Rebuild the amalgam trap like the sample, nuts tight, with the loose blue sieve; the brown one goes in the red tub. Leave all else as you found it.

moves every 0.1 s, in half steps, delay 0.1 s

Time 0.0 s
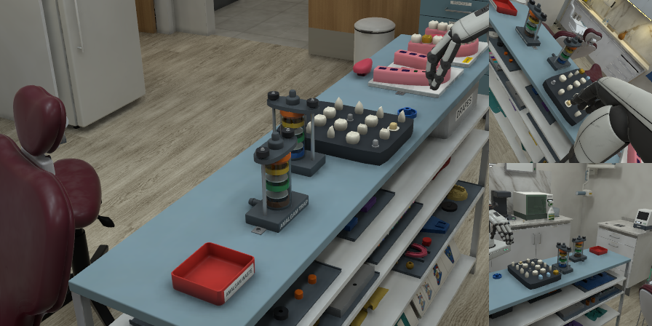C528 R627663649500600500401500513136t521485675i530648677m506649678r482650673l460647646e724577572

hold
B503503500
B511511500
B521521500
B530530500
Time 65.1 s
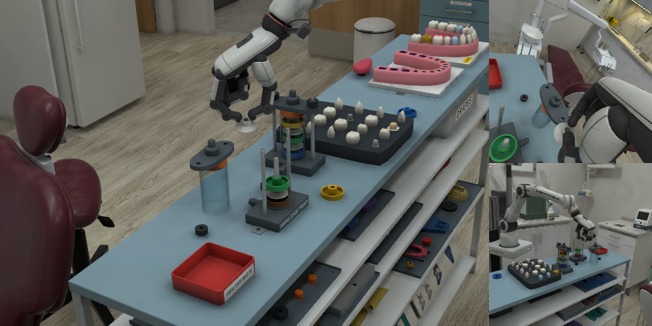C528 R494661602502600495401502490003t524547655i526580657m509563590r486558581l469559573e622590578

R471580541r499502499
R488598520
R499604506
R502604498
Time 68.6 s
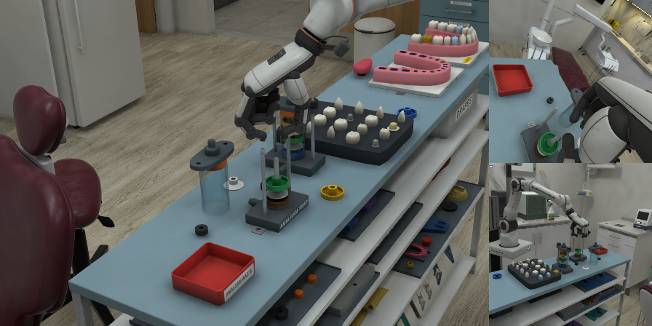C528 R511667579501600495401501490011t524544655i525590657m509561605r486557594l469556584e640579568

R502590500
R502570500
R504550501
R504524501
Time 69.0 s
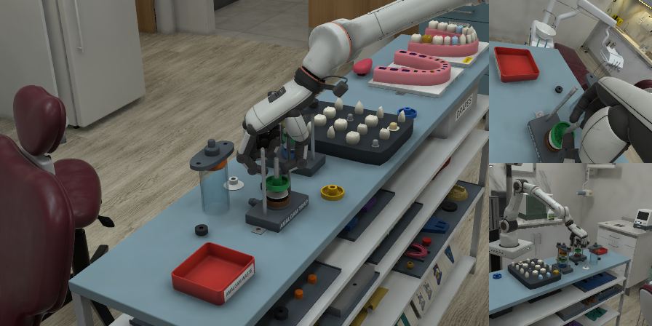C528 R511684579501600495401501490011t524544655i525590657m509561605r486557594l469556584e636581569

hold
hold
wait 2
Rt500505500i501495500
hold
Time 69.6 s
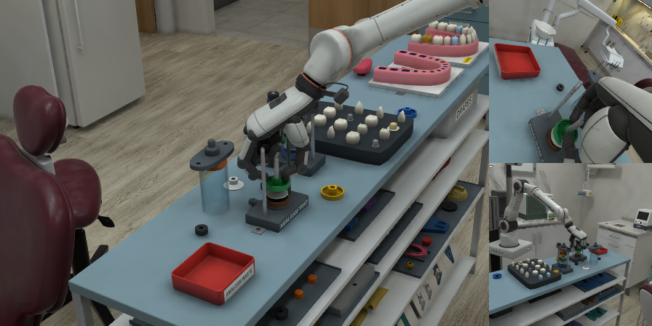C528 R511685579501600495401501490011t524544655i525590657m509561605r486557594l469556584e635581569

Ri500494500
Rt500498500i500494500
Rt500498499i500494499
Ri501494499
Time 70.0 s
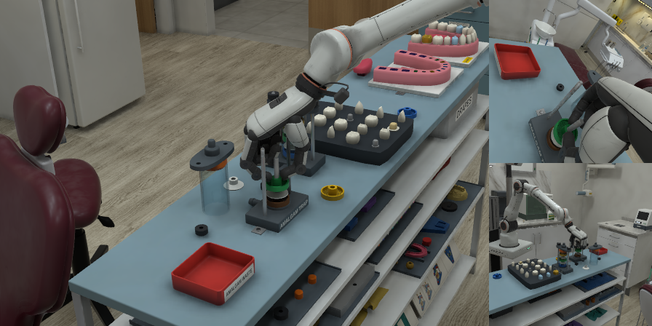C528 R511684579501600495401501490005t524546655i525583657m509561605r486557594l469556584e635581569

Rt500503499i500499499r500500499
Rt501506498i501498498m500500497r500501497l501500498
R502486500m500500495r500500496l501501496
R502464500t501505499i501497499r500500496
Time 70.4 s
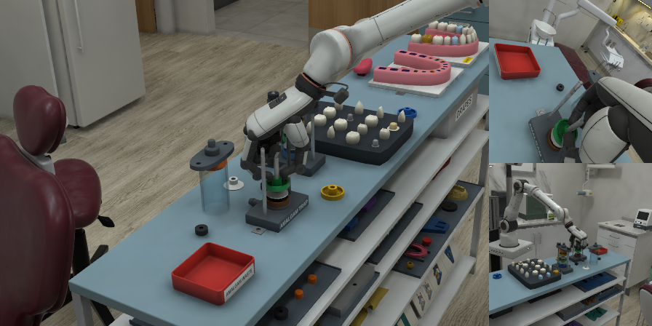C528 R511684579501600495401501490003t524547654i526581656m509562603r486557591l470556582e636581569

R502442500i500496499m500500495r500500496l500501496
R502426500t500505499m500500496r500500496l500501497
R502418500t501506498i501494498m500500496r500501496l500501497
R500416500t501507497i501494497m500500496r500501496l500501497
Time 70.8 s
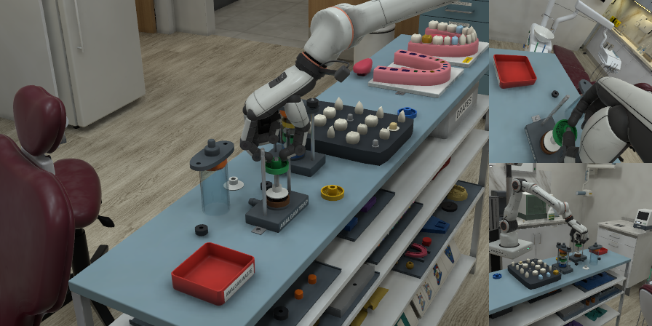C528 R511669579501600495400500490002t524548655i526581657m509562597r486557586l469557578e640579568

R500418500t501508497i501493497m500500496r500501496l500501497
R502418498i501492496m500500496r500501496l500501497
R496432481500506500500m500501496l500501497
R485454452500514500500t500506498i501494497r499501497
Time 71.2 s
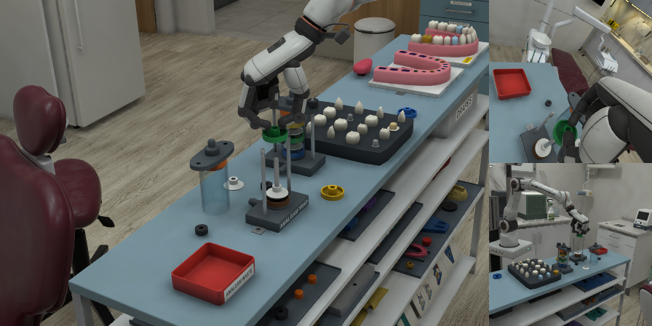C528 R511654579500600495400500491002t525548655i526580657m509562592r486558582l469559574e642578567

R474486425500520498500t500507497m500502498r499502498
R469510412500524500500t501508497i502493497m500501498
R469524408500526500500i501492496r500502499l501500499
R469524408500526500500
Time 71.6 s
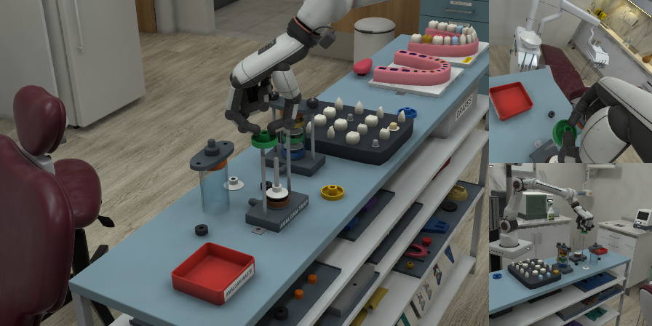C528 R504653560501600495400501510003t524548655i526580657m509564589r486560580l469559573e640579562

R472536415500524502500i501492496
R477556430502520502500
R487574454500512502500
R496590481500506502500
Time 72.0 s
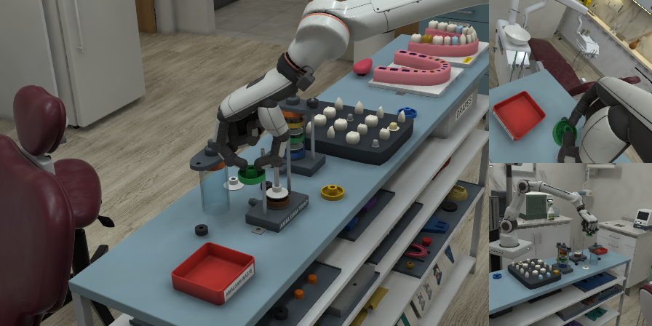C528 R499662545500600496403501523003t525548655i526580657m509564589r486561580l469559572e634581557

R502598498
R504600503
R504598503
R504596503
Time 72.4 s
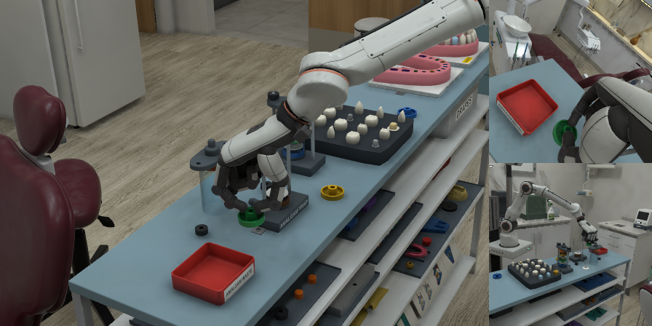C528 R498684544499600496403500525003t525548655i526580657m509564589r486561580l469559572e629583555

R504580503
R503560505
R504536503
R504514503
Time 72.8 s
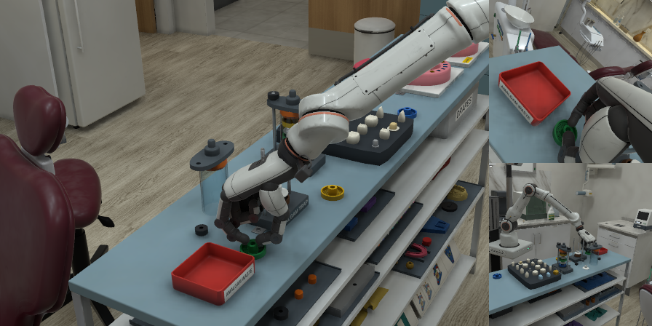C528 R498700544499600495403500525003t525548655i526580657m509564589r486561580l469559572e623587555

Ri501494497
R504504503i501493496
hold
Rt501504498i501496498
R504502503t500500501i500500501
Rt500499500i500501500
Rt500498500i500502500
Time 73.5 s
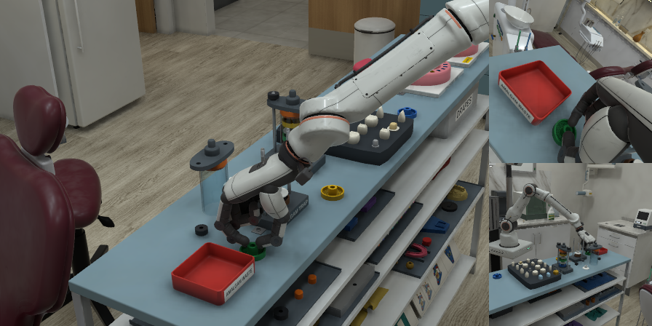C528 R498701544499600495403500525003t525547655i526580657m509564589r486561580l469559572e622587555

R504490501t500497500i500503500
R504466501t500496500i499503500
R502436500t500495500i499508500m500499506r500498505l501498504
R502412502t500498500m500499508l500498505
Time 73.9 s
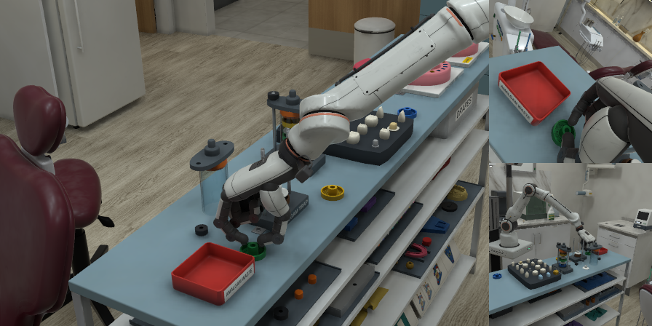C528 R498696544499600495403500525009t525544655i525584657m509564589r486561580l469559572e625586555

R503400507500498500500t500500499m500499508r500496506l501498508
R505400513500496498500t500502499i500501500m500500509r500498507l501498506
R513408529498492498500m500500508r500499506l500500504
R520420553498484500500t500501500m500500506r500500506l500500502
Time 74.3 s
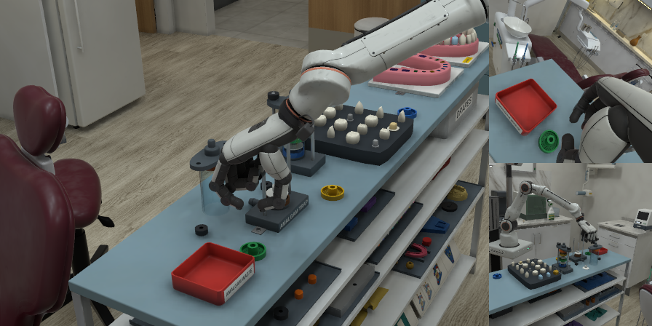C528 R499675546499600496403500523012t525543654i525590657m509562600r486557588l470556581e633582557

R526428573500480500500r500500503l500500503
R529434579500478498500m500500502r500500503
R531436578498478498500
R531436580498478500500
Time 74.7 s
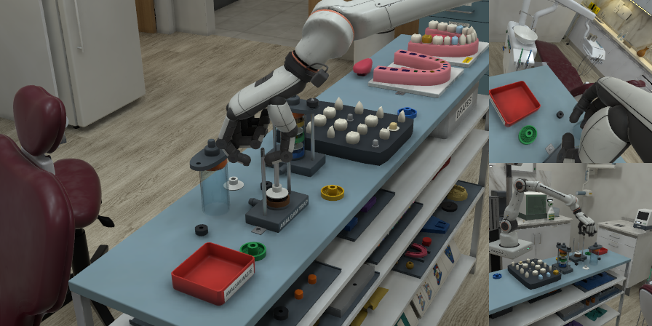C528 R503662559500600496401500510011t525544655i525590657m509562605r486557593l469556584e639579561

R529448577500478500500
R530472575500480500500
R523514558500484498500
R513562529
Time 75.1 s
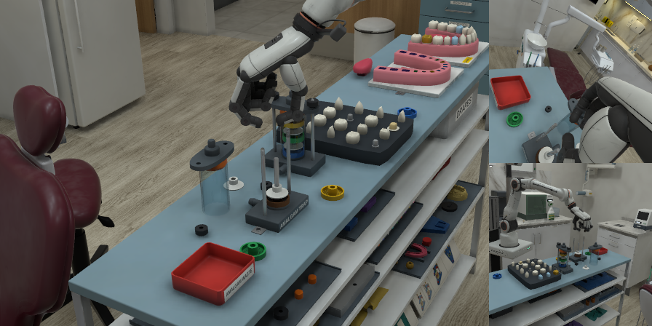C528 R510652577500600495400499492011t525544655i525590657m509562605r486557594l469556584e643578567

R503596507
R502604500500500500500
R502600500
R504600501
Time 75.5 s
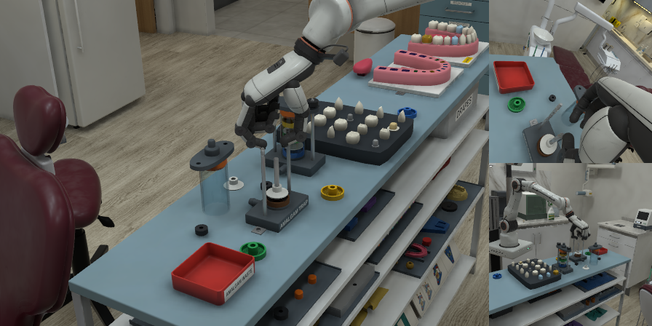C528 R511672579501600495401501490011t525544655i525590657m509562605r486557594l469556584e638580568

R502584498
R502562498
R504536501
R504514501
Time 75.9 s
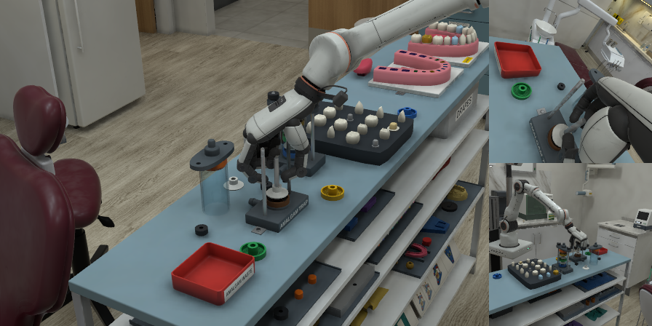C528 R511688579502600495401501490011t525544655i525590657m509562605r486557594l469556584e634581569

hold
hold
Rt500502500i500497500
Rt500505500i501495500
Ri501495500
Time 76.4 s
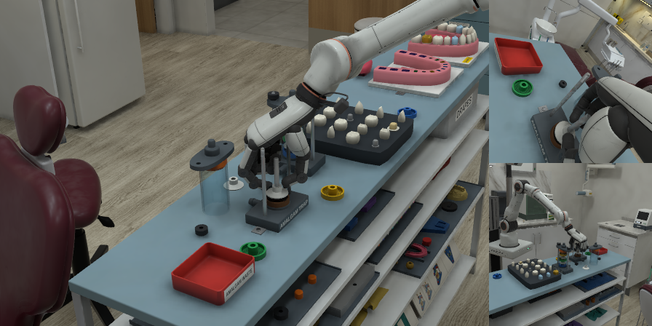C528 R511690579501600495401501490009t525545655i525588657m509562605r486557594l469556584e634582569

Ri501495500
Rt500498500i500495500
Ri500495500
Rt500500499i500499499
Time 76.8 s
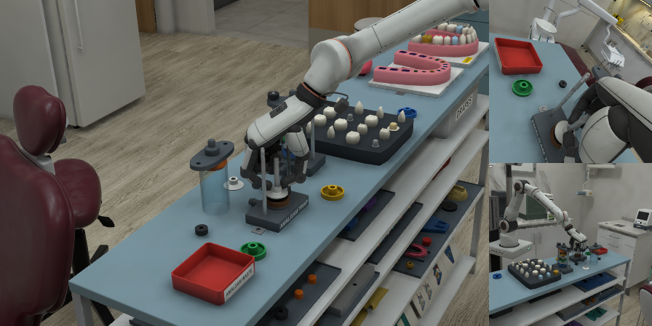C528 R511689579501600495401500490005t524546655i526582657m509562606r486557594l469556584e634582569

Rt500504498i500499498m500500499r500500499
R502494500t500506498i500498498m500500496r500500496l501500497
R502474500i500497499m500499495l501501496
R502450500m500500495r500500496
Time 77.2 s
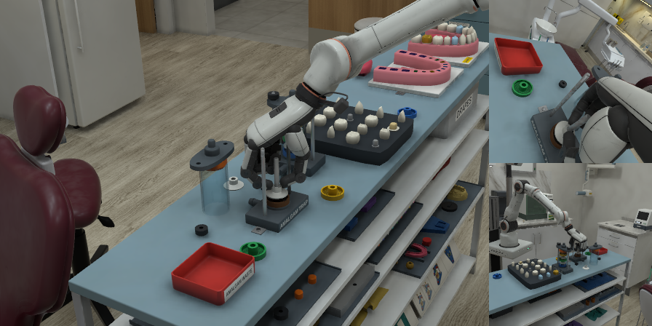C528 R511689579501600495401501490003t524547654i526581656m509562603r486557591l470556582e634581569

R502430500t501505499i501496499m500500495r500500496l500501497
R502420500m500500496r500500496l500501497
R502416500t501506498i501495498m500500496r500501496l500501497
R502416500t501507497i501494497m500500496r500501496l500501497
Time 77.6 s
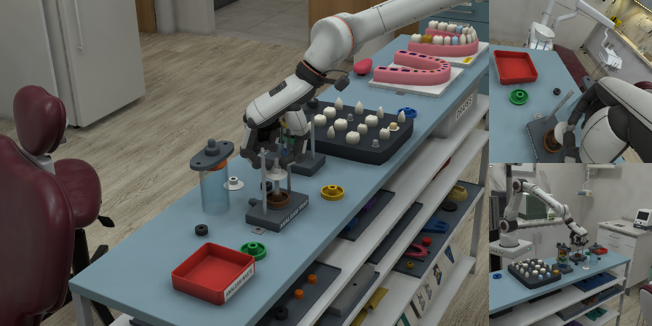C528 R511676579501600495401500490002t524548655i526581657m509562598r486557587l470557579e638579568

R502414500t501508497i501493497m500500496r500501496l500501497
R500416498m500500496r499501496l500501497
R491422492
R476432485m500501497r499502498l500501498
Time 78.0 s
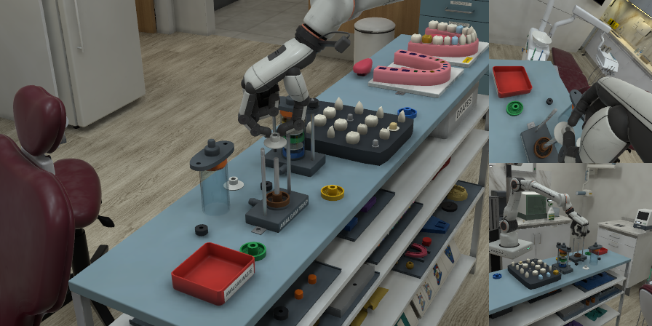C528 R510655579501600495400500490002t524548655i526581657m509562592r486558582l469559574e642578567

R453478470
R431522456t501506497i501494497m500502498r500502498
R422548450t501507497i501493497r500502499l501500499
R420548449
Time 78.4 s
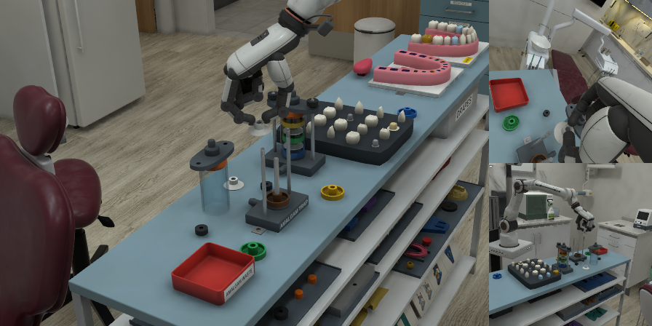C528 R499653571502600495401501490003t524548655i526581657m509564589r486560580l469560573e630583567

R422546450
R422548450
R422548452
R422550450
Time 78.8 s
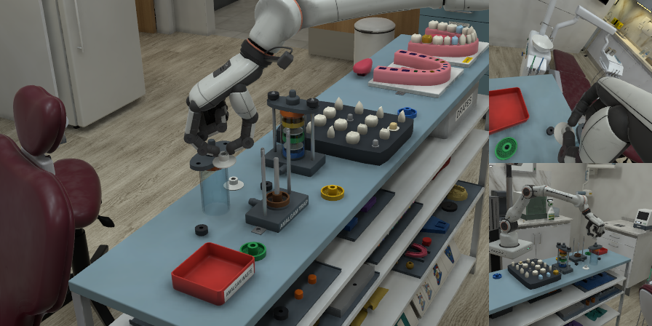C528 R483662562502600495401502490003t524548655i526581657m509564589r486561580l469560572e617591565

R426552452
R431558458
R451576470
R476592485
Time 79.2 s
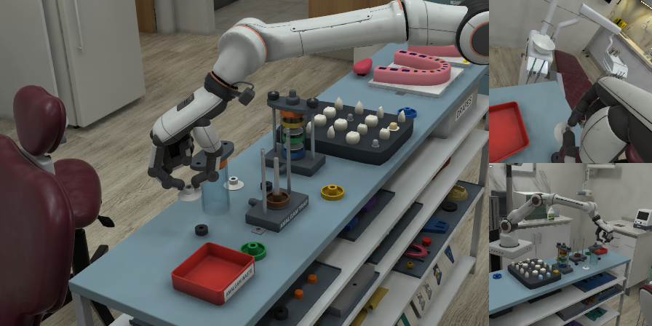C528 R467674551503600495401502490003t524548655i526581657m509564589r486561580l469560572e601606561

R491600494
R500594500
R504578503
R504552503
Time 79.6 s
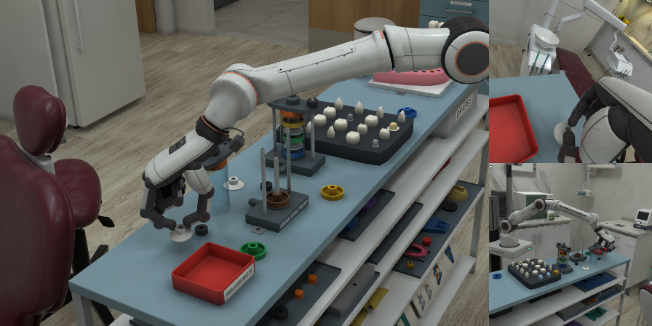C528 R463697549502600495401501490003t524548655i526581657m509564589r486561580l469560572e596613561

R502526502
hold
R504504501
hold
